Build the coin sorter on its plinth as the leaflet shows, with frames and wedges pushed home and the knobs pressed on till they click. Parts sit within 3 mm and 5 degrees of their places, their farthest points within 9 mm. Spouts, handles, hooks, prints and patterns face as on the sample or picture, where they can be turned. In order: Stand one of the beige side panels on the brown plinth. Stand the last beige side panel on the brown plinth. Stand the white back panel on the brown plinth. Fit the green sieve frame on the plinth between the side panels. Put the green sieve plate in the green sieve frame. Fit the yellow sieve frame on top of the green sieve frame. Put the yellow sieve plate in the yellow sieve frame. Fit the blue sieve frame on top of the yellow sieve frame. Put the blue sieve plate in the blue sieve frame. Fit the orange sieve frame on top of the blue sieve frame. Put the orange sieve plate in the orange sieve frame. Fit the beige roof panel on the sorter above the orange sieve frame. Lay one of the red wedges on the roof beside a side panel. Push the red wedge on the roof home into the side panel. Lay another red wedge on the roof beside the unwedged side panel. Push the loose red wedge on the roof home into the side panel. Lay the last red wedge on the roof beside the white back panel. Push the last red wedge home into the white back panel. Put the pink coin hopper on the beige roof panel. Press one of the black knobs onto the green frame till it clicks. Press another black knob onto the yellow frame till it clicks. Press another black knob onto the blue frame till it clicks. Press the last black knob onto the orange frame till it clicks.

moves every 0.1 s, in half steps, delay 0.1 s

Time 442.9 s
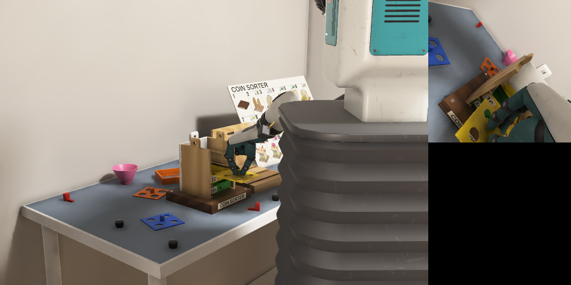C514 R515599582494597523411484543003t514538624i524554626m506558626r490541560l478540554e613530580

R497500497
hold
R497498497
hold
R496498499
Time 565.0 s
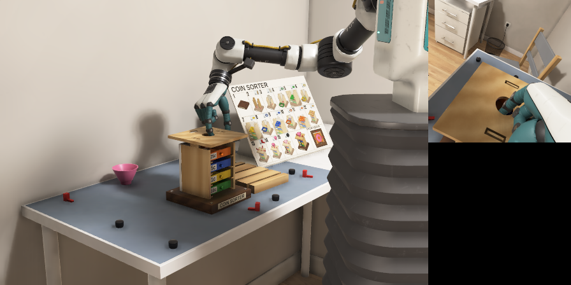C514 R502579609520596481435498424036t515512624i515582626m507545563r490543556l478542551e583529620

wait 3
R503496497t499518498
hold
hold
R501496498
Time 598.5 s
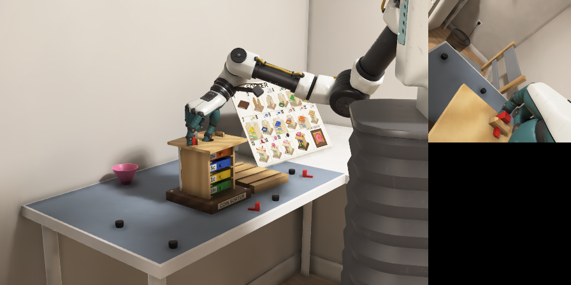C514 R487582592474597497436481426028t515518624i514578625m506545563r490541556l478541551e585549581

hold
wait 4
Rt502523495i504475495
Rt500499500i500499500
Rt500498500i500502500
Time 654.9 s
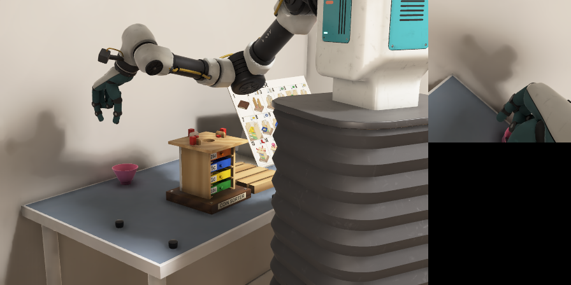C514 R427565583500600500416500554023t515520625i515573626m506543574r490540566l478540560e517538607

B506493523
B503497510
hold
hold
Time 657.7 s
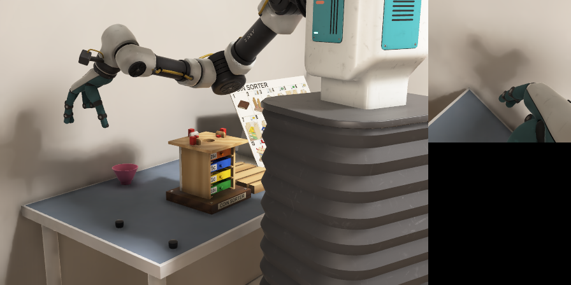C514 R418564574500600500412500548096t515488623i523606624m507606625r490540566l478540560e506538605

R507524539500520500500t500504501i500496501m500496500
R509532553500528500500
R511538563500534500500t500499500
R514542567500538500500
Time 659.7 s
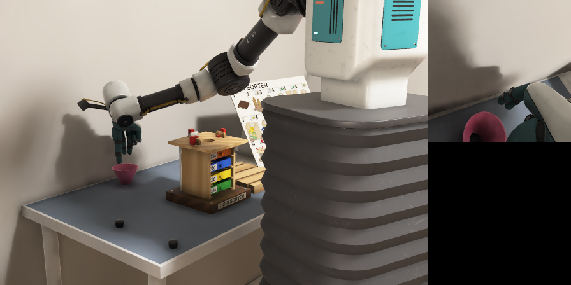C514 R429604635500600500506500600094t515492624i523601625m507601625r490540566l478540560e509539605

hold
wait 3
R501494496
hold
hold
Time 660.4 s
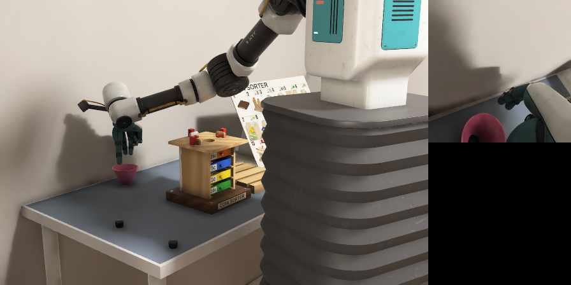C514 R429604635500600500508500600094t515492624i523601625m507601625r490540566l478540559e508539605

hold
R504510499
R506524499
R505532497
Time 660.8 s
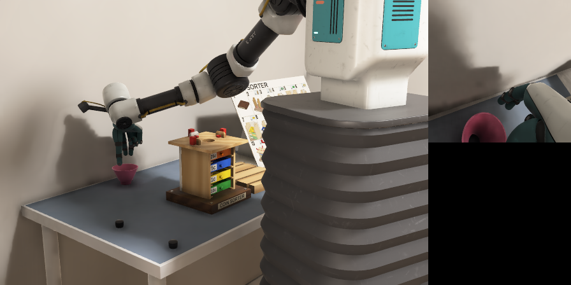C514 R430606635500600500508500600094t515492624i523601625m507601625r490540566l478540560e508540604

R503532497
R501530498
R501524498
R501512498
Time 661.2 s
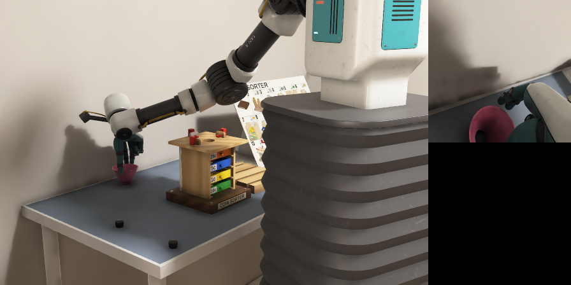C514 R430613635500600500508500600094t515492624i523601625m507601625r490540566l478540560e507544599

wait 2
R502496500t500504500i500495500m500495500
hold
Rt500504500i500495500m500495500
Rt500504500i500495500m500495500
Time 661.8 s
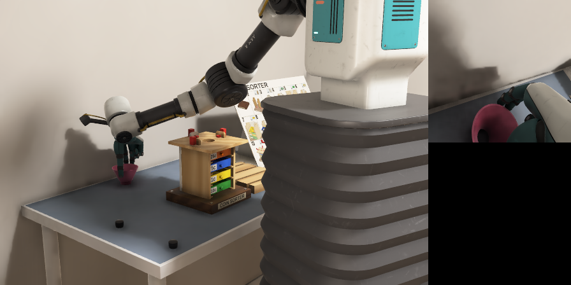C514 R430614635500600500508500600087t515496625i523597625m507598625r490540566l478540560e507545598

Rt500504500i500495500m500495500
Rt500504500i500495500m500495500
Rt500504500i500495500m500495500
Rt500504500i500495500m500495500
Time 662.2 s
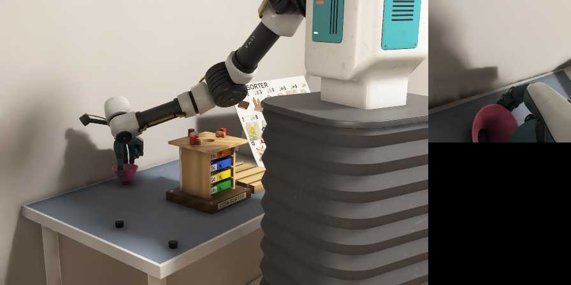C514 R430614635500600500508500600076t515500625i523591625m507592625r490540566l478540560e507545598

Rt500504500i500495500m500495500
Rt500499500i501500500m500495500
Rt500501500i500499500m500499500
Rt500506500i500497500m500498500r500500498l501500499
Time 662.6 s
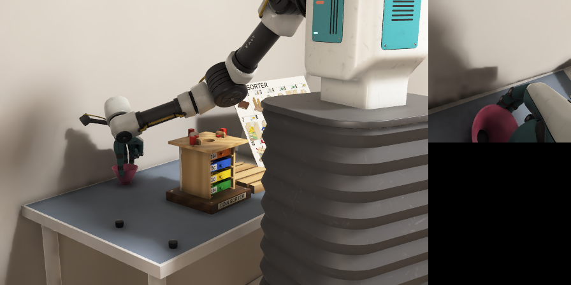C514 R430614635500600500508500600071t515502624i523587625m506587625r490540566l478540559e507545598

Rt500510500r500500497l501500497
Ri500496500m500497500
Ri500495500m500496499r500500497
Rm500495499r500500497l500500498
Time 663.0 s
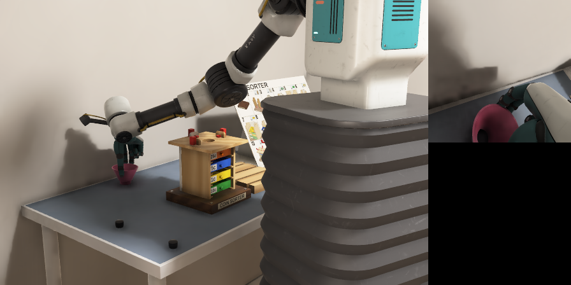C514 R430614635500600500508500600069t515504624i524587625m507588625r490540564l479540557e507545598

Rl500500498
Rm500496500r500500497l500500498
R501488498l500501498
R501472498
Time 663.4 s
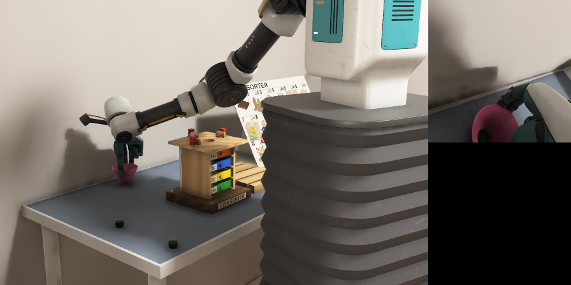C514 R430614635500600500508500600068t515504624i524586625m507587625r490540561l479540555e507545598

R501454498r500501498l500501498
R501446496498496499500
R498450490495490497500
R495462481493482496500t501508501r500501499
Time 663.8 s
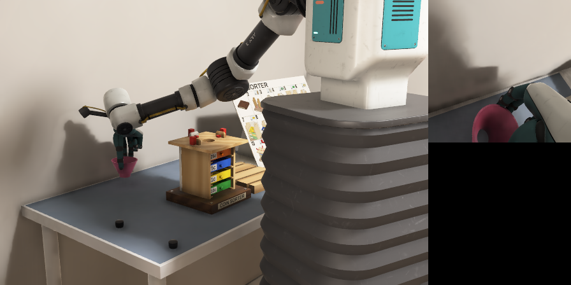C514 R430607635500600500507500600068t515504624i524586625m507587625r490541558l478541553e508541603

R492472473492474492500
R488472468489468490500
R485470464487466491500
R485468464487464491500
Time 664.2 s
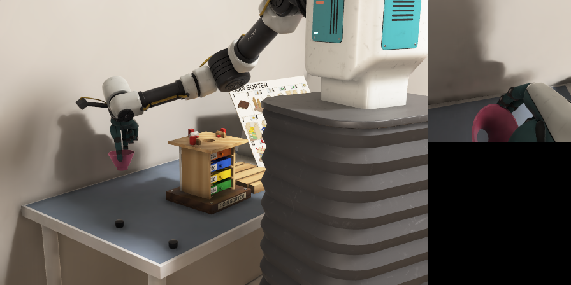C514 R428601630506600494490506599068t515503625i524587625m507587625r490542557l478541552e509535609

R488470466489464490500
R489470470489464490500
R489470470489464490500
R489470470489464490500
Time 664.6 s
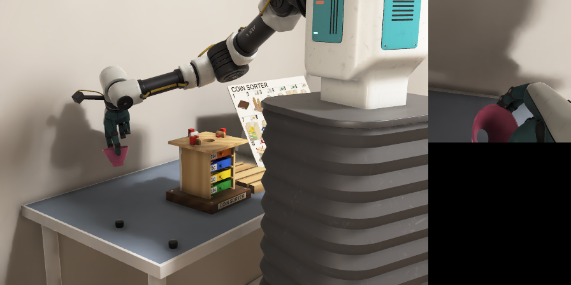C514 R425595623515598489466515593069t515503625i524587625m507587625r490542557l478541552e508530612

R489472472489464490500
R489472472489462490500
R490472474490462492500
R492472475490464492500
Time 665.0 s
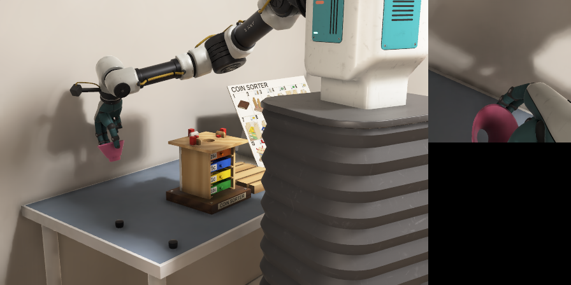C514 R423590618525596487445525580068t515503625i524587625m507587625r490542557l478541552e506524615

R494474477490464492500
R492474477490462494500
R493476479490462494500
R493476479492462494500
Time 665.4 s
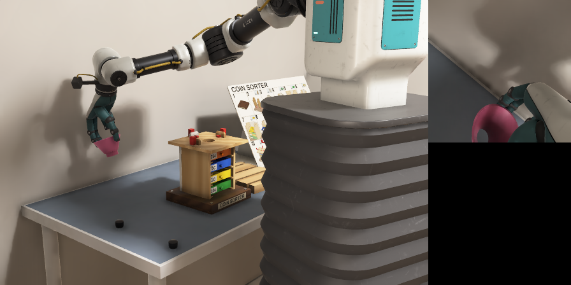C514 R422586613533594488428533561068t515503625i524587625m507587625r490542557l478541552e505519616

R495478481490464494500
R495478481491464496500
R496478482491462496500
R498478482491462496500
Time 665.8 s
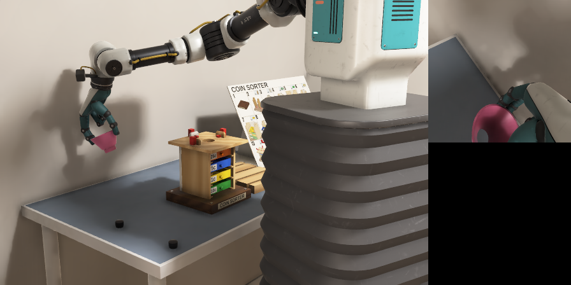C514 R420582610540591492416540537068t515503625i524587625m507587625r490542557l478541552e503517616

R498480484491462498500
R499482486491464498500
R501482485491462498500
R501484485491462498500
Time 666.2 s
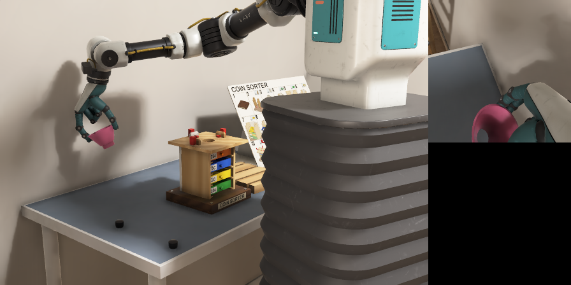C514 R419578606543590498410543508068t515503625i524587625m507587625r490542557l478541552e501515616

R499482486490462500500
R501484485490462500500
R501482487492462500500
R504484489492462500500
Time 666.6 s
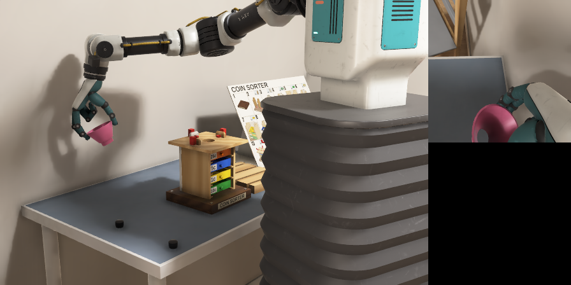C514 R419575604543590504412543480068t515503625i524587625m507587625r490542557l478541552e499515615

R504484489490464502500
R505486488490464502500
R505486488491462504500
R505486488489462505500
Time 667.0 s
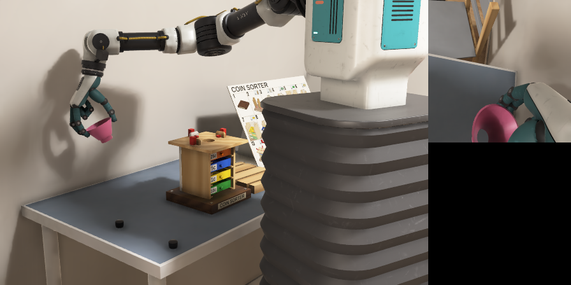C514 R419573603541591509419541458068t515503625i524587625m507587625r490542557l478541552e498514615

R504486491489462505500
R506486490488462503500
R505486488491464504500
R507486488491464504500
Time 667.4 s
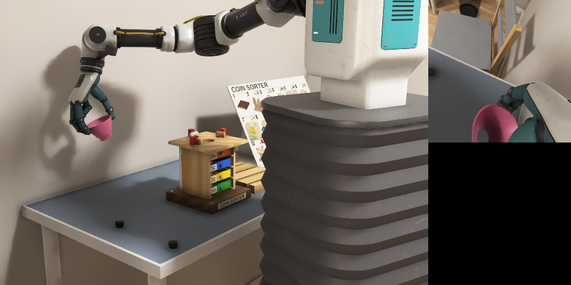C514 R419571601535593512433534434068t515503625i524587625m507587625r490542557l478541552e497514613

R509484487489464507500
R510484489489464507500
R510484489490464509500
R509484487489464507500
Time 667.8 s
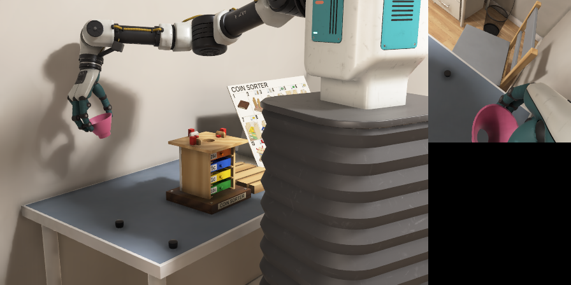C514 R420569599528595514451526417068t515503625i524587625m507587625r490542557l478541552e496513613

R510482489489462507500
R509484487489464507500
R511482487490464509500
R513480485490464509500
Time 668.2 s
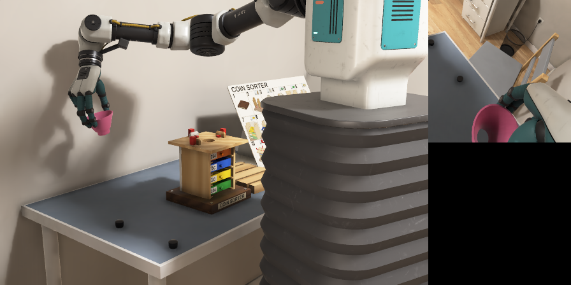C514 R421566597519597512473517405068t515503625i524587625m507587625r490542557l478541552e495513612

R513474485490464509500
R514472482488464509500
R514470482488464509500
R514470482490464509500
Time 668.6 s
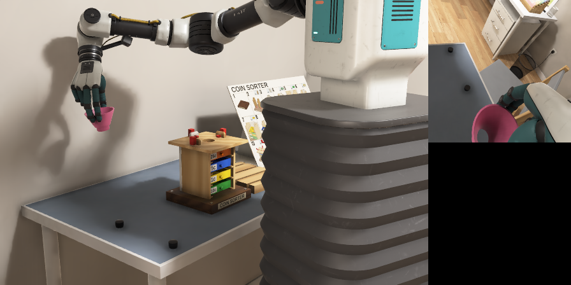C514 R422562594510599508498509400068t515503625i524587625m507587625r490542557l478541552e494512612

R514470480490464509500
R514472482492466508500
R513476485491474506500
R510482489495480503500
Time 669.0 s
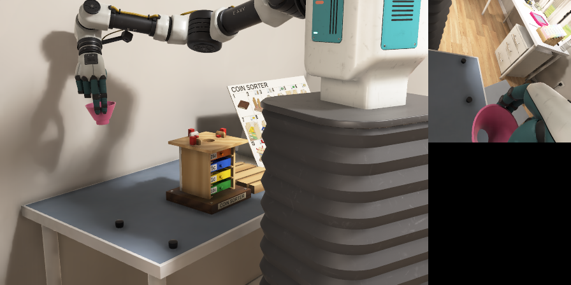C514 R424557590502600503523502403068t515503625i524587625m507587625r490542557l478541552e493511612

R506488492497488503500
hold
hold
hold
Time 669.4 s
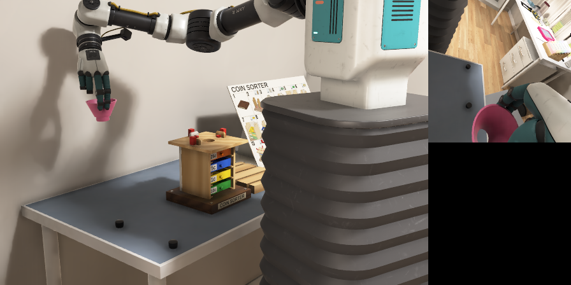C514 R425555589500600500532500405068t515503625i524587625m507587625r490542557l478541552e493510612

hold
hold
R506498499
hold
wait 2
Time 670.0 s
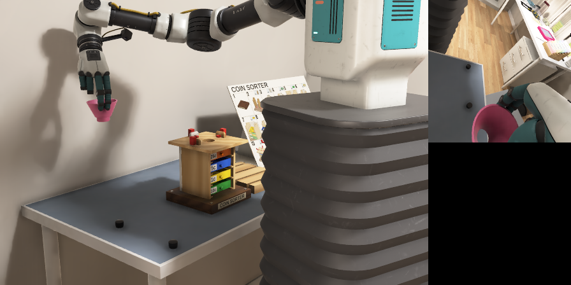C514 R425555589500600500532500405068t515503625i524587625m507587625r490542557l478541552e493510612

B500501499
B500506492
B500515479
Rt499508500r499501500 B500526464
B500536451
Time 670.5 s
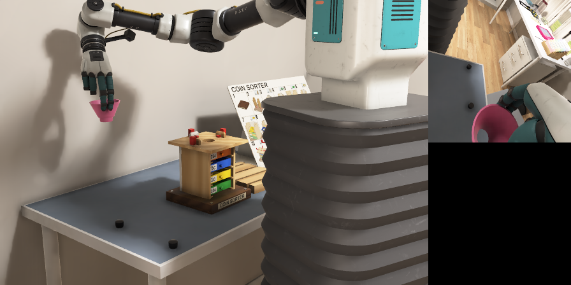C514 R428556591500600500529500404068t515503625i524587625m507587625r490542557l478541552e498510612

B501544440
B501550433
B501551431
Rt501507500 B502551430
